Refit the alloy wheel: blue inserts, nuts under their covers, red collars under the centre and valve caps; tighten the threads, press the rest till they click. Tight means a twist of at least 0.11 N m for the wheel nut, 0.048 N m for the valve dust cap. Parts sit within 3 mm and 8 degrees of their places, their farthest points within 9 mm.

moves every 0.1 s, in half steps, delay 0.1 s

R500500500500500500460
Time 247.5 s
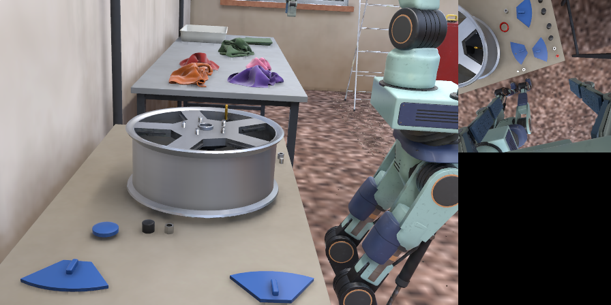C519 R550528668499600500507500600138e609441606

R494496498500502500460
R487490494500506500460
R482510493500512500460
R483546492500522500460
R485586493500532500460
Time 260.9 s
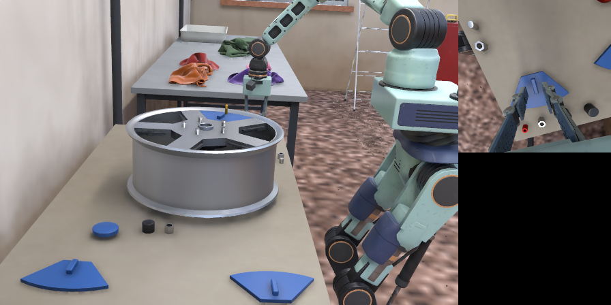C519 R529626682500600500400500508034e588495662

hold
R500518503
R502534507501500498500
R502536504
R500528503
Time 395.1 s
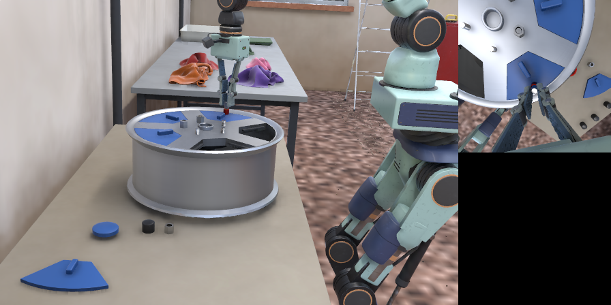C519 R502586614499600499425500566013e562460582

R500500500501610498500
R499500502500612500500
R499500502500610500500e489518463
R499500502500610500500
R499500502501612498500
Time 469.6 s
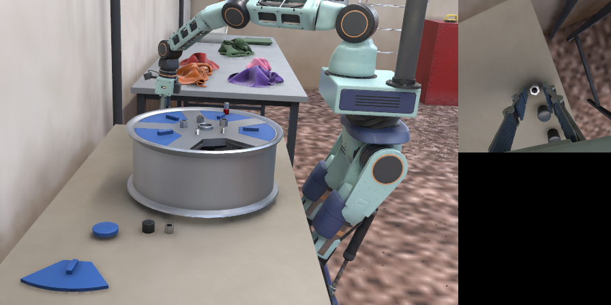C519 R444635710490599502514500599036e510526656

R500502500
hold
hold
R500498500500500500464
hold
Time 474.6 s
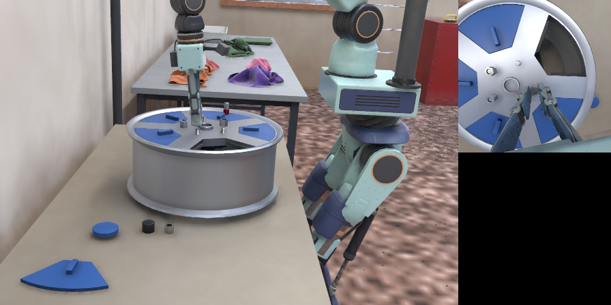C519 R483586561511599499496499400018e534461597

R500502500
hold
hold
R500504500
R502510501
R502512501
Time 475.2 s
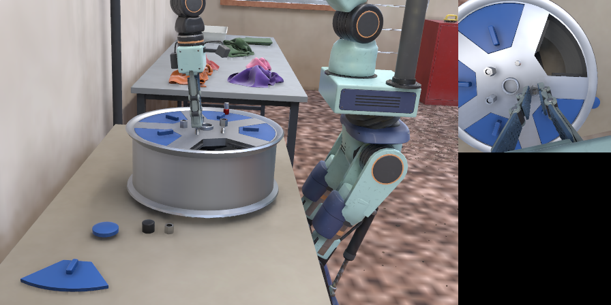C519 R483587561511599499496499400018e534462597

R500510500
R500510500
R500510500
R500506500
R500502500
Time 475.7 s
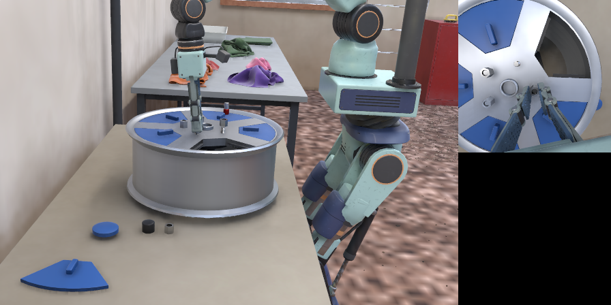C519 R483589561511599498496499400018e532463597

hold
hold
R500502500502524501500
R500502500502550501500
R500502500500582500500e517492485
R502502501500606500500
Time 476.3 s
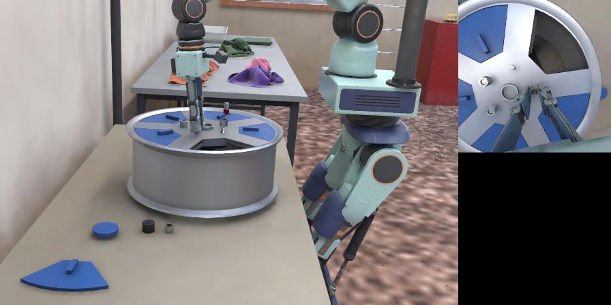C519 R483589561510599496471499404018e533462596

R502502501502616501500
R502502501500616500500
R502502501500618500500
R502502501501618498500e531490464
R502502501501618498500
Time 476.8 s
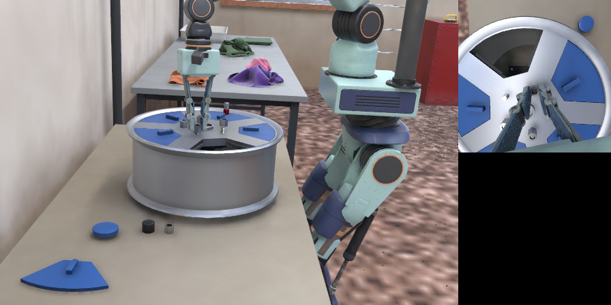C519 R484590561501599489402499482018e540459592

R502502501501618498500
R502502501501618498500
R502500501500618500500
R500500500500620500500
R499500502500618500500e534518435
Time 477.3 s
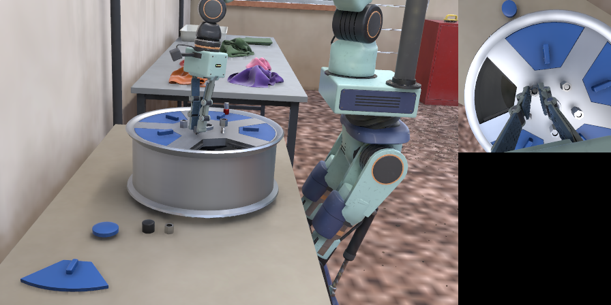C519 R484590561491599493441500580018e549457580

R499500502500620500500
R499500502500620500500
R499500502500618500500
R498498503500618500500e524544437
R498498503499616502500
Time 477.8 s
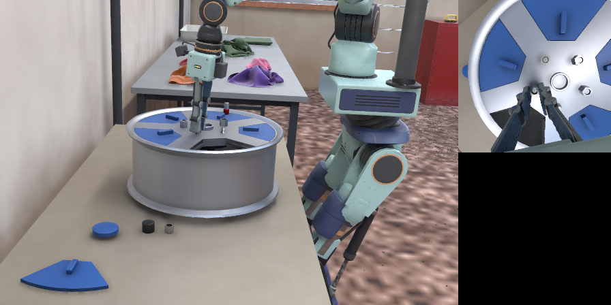C519 R484590560491600504546501589018e558464563

R498498503500620503500
R496498505502622501500
R496498505500620503500
R496498505500618503500e497548465
R496498505502612501500
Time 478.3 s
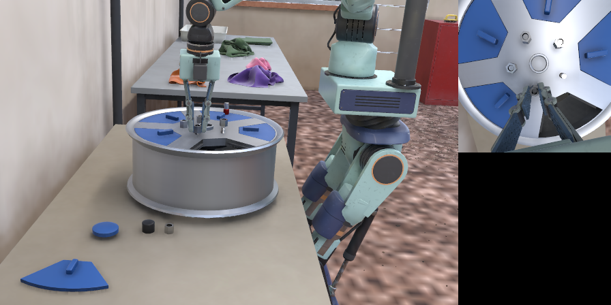C519 R484590560501600509600500498018e560477550

R496498505502594501500
R496498505502568501500
R496498505502534501500
R496498505502512501500
hold
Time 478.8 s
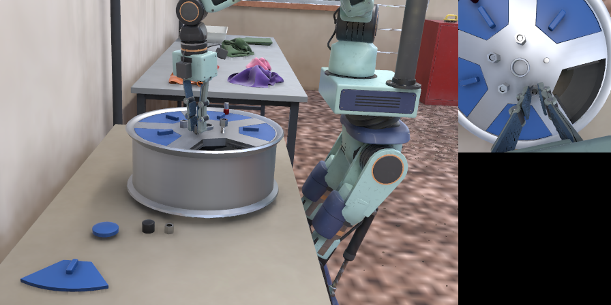C519 R484590560507600507579499439018e558484546

hold
R499498504502476501512
R499498504499448502500e508484506
R499498504499416502500
R502500501497394500500
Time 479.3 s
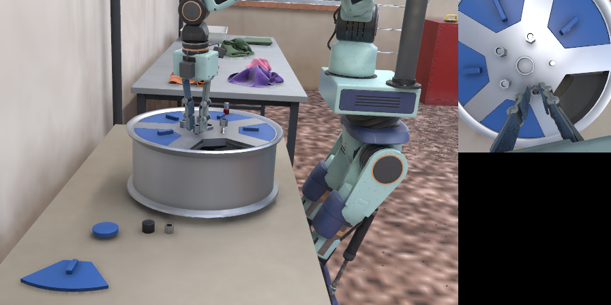C519 R483590561504600507592499461030e559483546

R501500498497386500500
R500500500497384500500e497456536
R502500501498384499500
R502500501498384496500
R500500500498382496500
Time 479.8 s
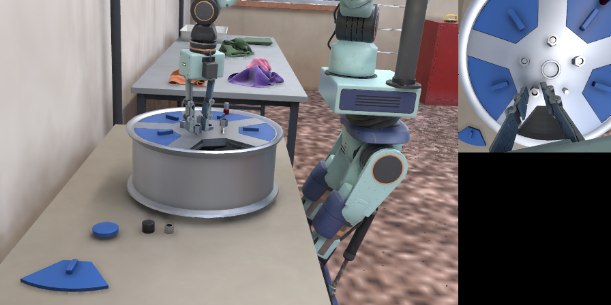C519 R484590561496600504578501562030e559471555

R500500500498384496500e477470548
R501500498498382496500
R500500500500382497500
R499500502501386496500
R500500500501386496500e475490534
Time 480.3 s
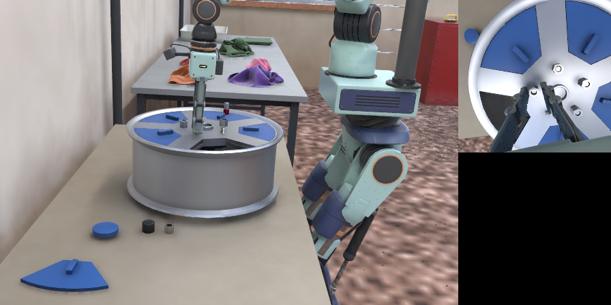C519 R484590561496600499479501598030e552463569

R500500500501386496500
R501500498502382497500
R500500500503384500500
R498500499501382498500
R500500500501384498500e483496528
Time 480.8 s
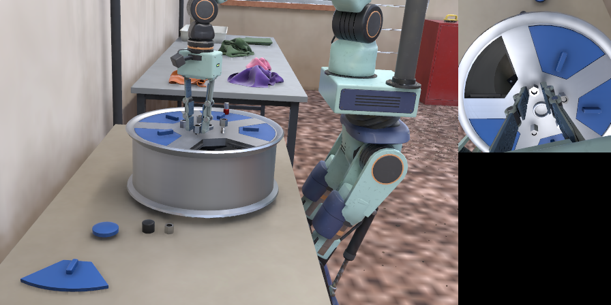C519 R484590561499600499407500538030e546460579

R500500500500386500500
R501500498500382500500
R500500500500384500500
R500500500500384500500e486498530
R501500498500388500500
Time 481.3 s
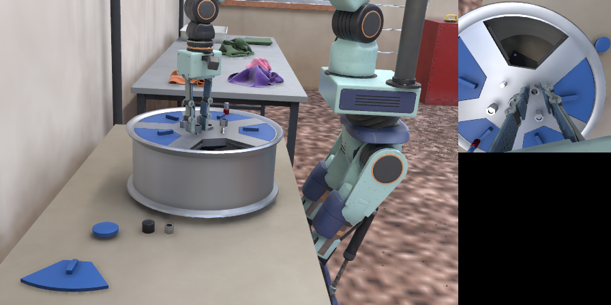C519 R484590561500600499432500427030e541459588

R501500498500410500500
R500500500500436500500
R500500500500466500500
hold
hold
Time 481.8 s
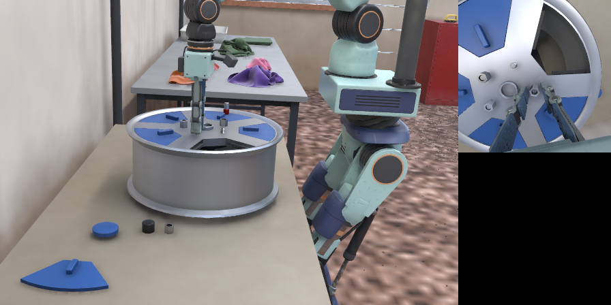C519 R484590561500600500488500401030e538459593

R500502500498510499470
R500502500498520499500
R499500502500542500500
R500500500500566500500
R500500500500588500500e518500468
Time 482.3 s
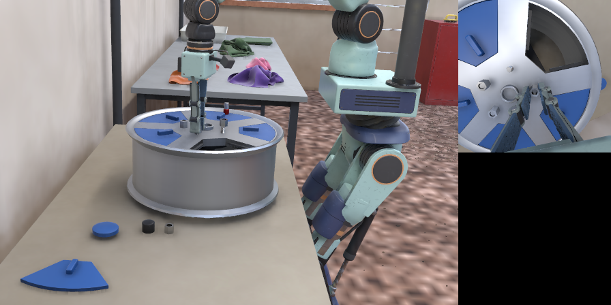C519 R484590561500600499465499406019e539459592

R500500500500604500500
R500500500500612500500
R500500500500612500500
R500500500500612500500
R500500500500614500500
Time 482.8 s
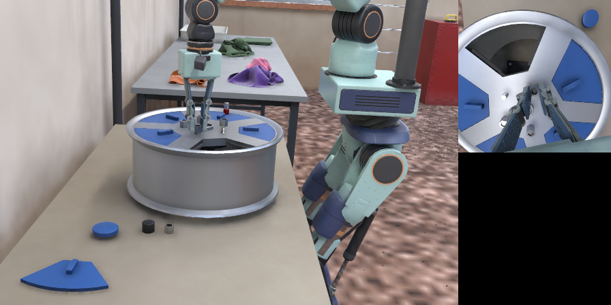C519 R484590561500600499402500479018e543460584

R500500500500612500500e518508461
R500500500500612500500
R500500500500612500500
R500500500500614500500
R500500500500612500500
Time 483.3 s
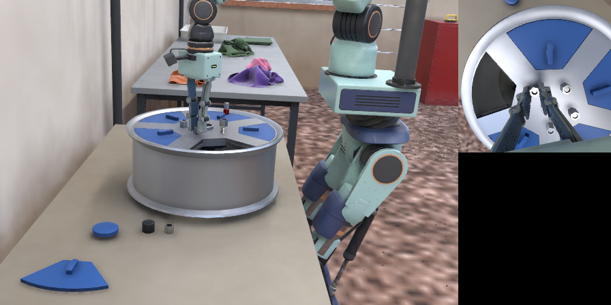C519 R484590560500600499434501575018e548461575

R500500500500612500500e518516461
R499500502500614500500
R499498502500612500500
R499498502500614500500
R499498502500612500500
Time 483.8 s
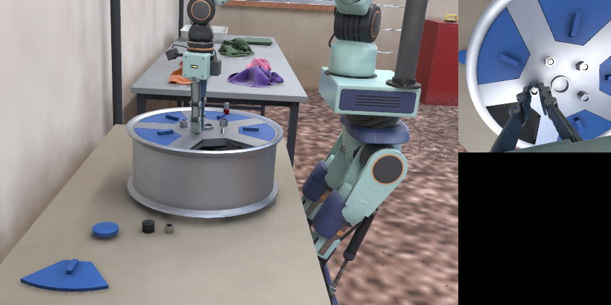C519 R484590560500600499533501594018e552465566

R499498502500614500500e518526461
R500498503500614500500
R500498503502612501500
R500498503502614501500
R500498503502614501500e517530465
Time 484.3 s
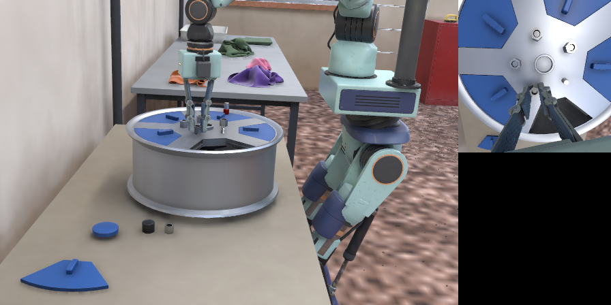C519 R484591560500600499598500517018e557472556

R500498503502610501500
R500498503502590501500
R500498503502564501500
R500498503502534501500
R502498501502510501500
